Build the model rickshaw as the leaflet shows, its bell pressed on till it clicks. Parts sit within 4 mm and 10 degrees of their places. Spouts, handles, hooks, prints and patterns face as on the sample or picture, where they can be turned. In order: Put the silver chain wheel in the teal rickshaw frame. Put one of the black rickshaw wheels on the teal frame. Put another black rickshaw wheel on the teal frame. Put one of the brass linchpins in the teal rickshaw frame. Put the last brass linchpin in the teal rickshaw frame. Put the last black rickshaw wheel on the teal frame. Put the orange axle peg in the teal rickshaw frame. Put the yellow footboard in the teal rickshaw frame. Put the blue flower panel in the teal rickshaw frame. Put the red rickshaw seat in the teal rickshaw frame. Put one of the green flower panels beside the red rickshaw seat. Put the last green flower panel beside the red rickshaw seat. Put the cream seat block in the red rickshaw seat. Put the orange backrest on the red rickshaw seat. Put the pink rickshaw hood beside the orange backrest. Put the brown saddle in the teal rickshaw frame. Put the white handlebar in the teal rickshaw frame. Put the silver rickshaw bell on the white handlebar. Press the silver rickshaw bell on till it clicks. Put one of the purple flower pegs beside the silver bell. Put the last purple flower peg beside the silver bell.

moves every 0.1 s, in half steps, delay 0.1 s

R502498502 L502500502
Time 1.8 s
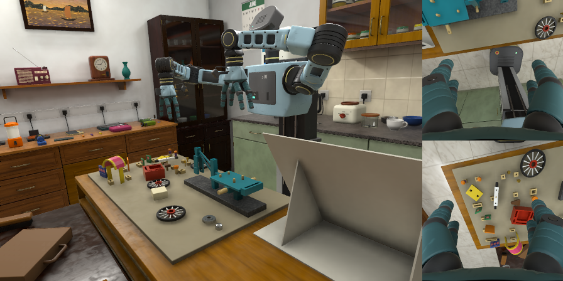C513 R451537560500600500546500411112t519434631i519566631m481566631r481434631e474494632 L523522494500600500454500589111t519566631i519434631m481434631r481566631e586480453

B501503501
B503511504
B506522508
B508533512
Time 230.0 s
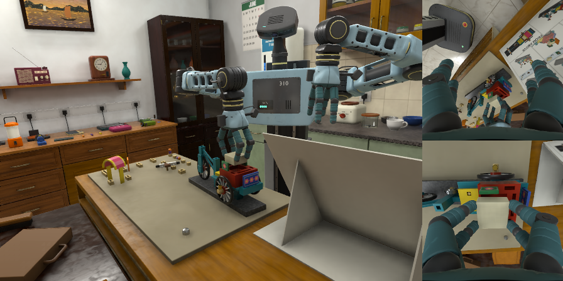C513 R517555445502600501554500416043t519471631i519530631m481530631r481470631e479501512 L578527440492600501482500402111t519566631i519434631m481434631r481566631e654494454

hold
hold
hold
hold
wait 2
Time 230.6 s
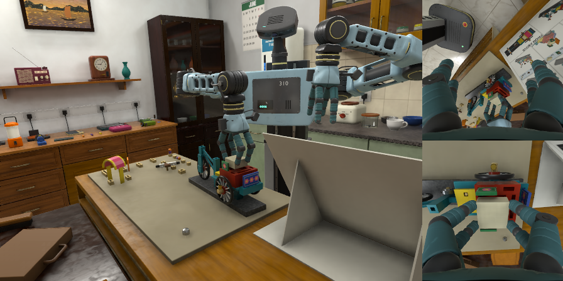C513 R517557445501600501554500416043t519471631i519530631m481530631r481470631e480502512 L578527440491600501482500402111t519566631i519434631m481434631r481566631e654494454

R496500503
hold
hold
R499498504
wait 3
R501502504500498498500
R501506504
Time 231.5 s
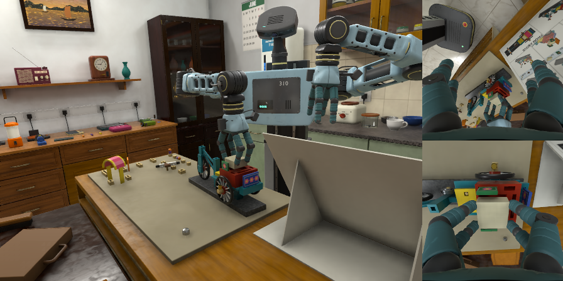C513 R517557445501600501554500416043t519471631i519530631m481530631r481470631e480502512 L578527440491600501482500402111t519566631i519434631m481434631r481566631e654494454

R501508504
R499510504
R499510504
R499512504
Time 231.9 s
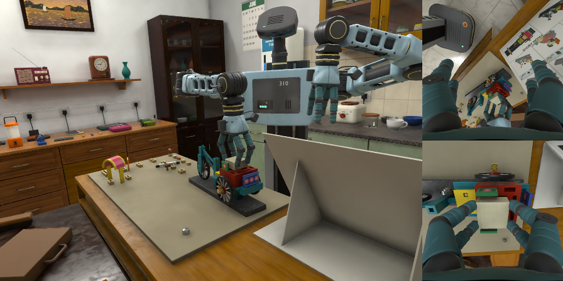C513 R517558445502600501555500416043t519471631i519530631m481530631r481470631e479503512 L578527440491600501482500402111t519566631i519434631m481434631r481566631e654494454

R501512504
R501512504
R500512502
R500512502
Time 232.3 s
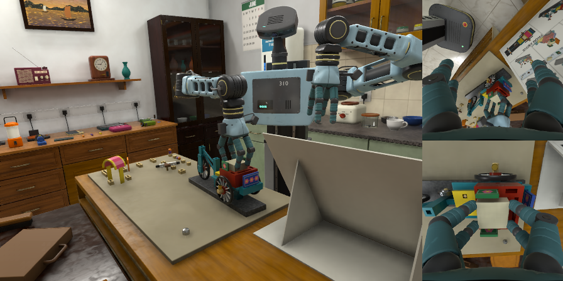C513 R517560445502600501555500416043t519471631i519530631m481530631r481470631e479504512 L578527440491600501482500402111t519566631i519434631m481434631r481566631e654494454

hold
hold
hold
hold
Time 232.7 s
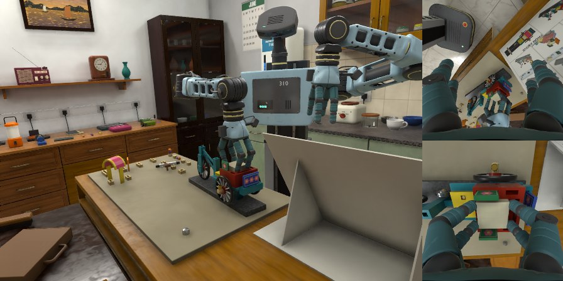C513 R517562445502600501555500416043t519471631i519530631m481530631r481470631e479505512 L578527440491600501482500402111t519566631i519434631m481434631r481566631e654494454

Rt500509498i500484496m500485496r500515497
Rt500503499i500495499m500495499r500505499
Rt500499500i500501500m500501500r500499500
Rt500497500i500503500m500503500r500497500
Rt500495500i500505500m500505500r500495500
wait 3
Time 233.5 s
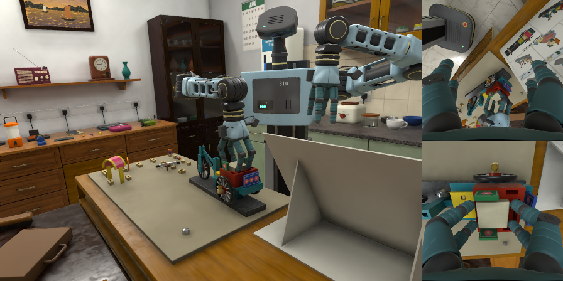C513 R517562445502600501555500416053t519466630i519535631m481535631r481466631e479505512 L578527440491600501482500402111t519566631i519434631m481434631r481566631e654494454

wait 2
R499478504t500499501
R493458507500498500500t500506501i500494500m500494500r500506500
R474442523500492500500t500512500i500488500m500488500r500512500e480472520
R452442544500484500500t500512500i500488500m500488500r500512500e457470541
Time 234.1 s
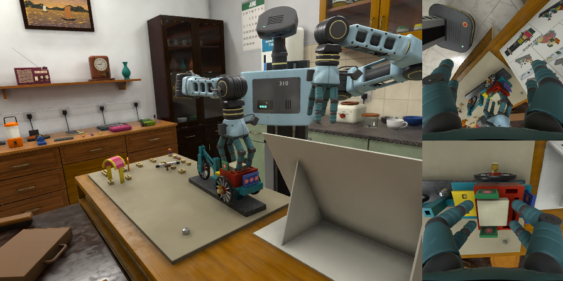C513 R517559445502600501555500417054t519465631i519535631m481535631r481465631e479504512 L578527440491600501482500402111t519566631i519434631m481434631r481566631e654494454

R425448564498474500500t500512500i500488500m500488500r500512500e435476562
R406458580498470500500t500501500i500497500m500498500r500502500e422486581
R393466588500466500500t500506498i500491497m500491498r500508498e421490593
R390472593500466500500t500504500i500494500m500495500r500505500
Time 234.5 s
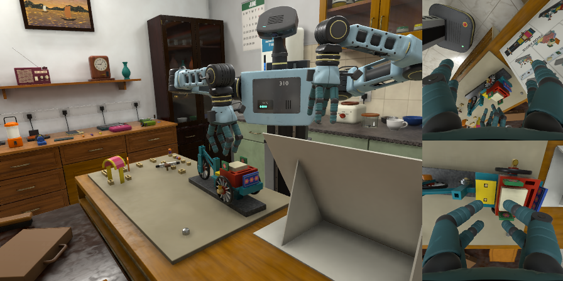C513 R507551453502600500564499423027t519479631i519523631m481522631r481478631e470500521 L578527440491600501482500402111t519566631i519434631m481434631r481566631e654494454

R388476593502464500500i500495500r500504500
R388480595502464502500t500500501i500499500m500499500r500501500
R386488596502464502500t500506498i500491497m500490497r500510497
R386492596500464502500t500503499i500496499m500496499r500503499
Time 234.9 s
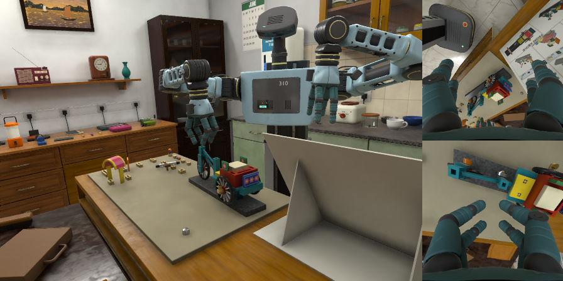C513 R490547467502600500578498437019t519482631i519517631m481518631r481482631e458500538 L578527440491600501482500402111t519566631i519434631m481434631r481566631e654494454

R386496594500466500500t500506498i500492498m500492498r500508498
R386498596500466502500t500497501i500504502m500504502r500496502e475514609
R388500595502466502500e482514607
R388502595502464502500e490514604
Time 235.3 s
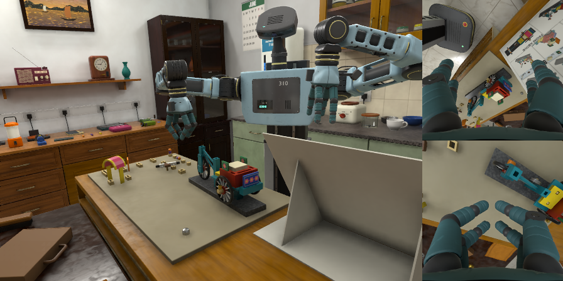C513 R471545482502600499588498453008t519487630i519511629m481512629r481488629e452503556 L577527440491600501482500402111t519566631i519434631m481434631r481566631e654494454

R388502595502464502500
R386500594500464502500
R388500593500464502500
R386504594500466502500
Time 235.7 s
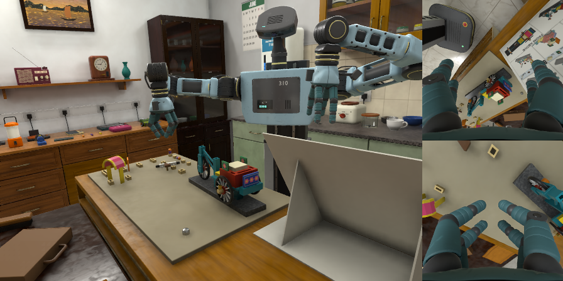C513 R453546497502600500596498472017t519483631i519516631m481516631r481483631e451505572 L577527440491600501482500402111t519566631i519434631m481434631r481566631e654494454

R388512593500466502500
R390522593500464502500
R392534593500464502500
R395548590500464502500
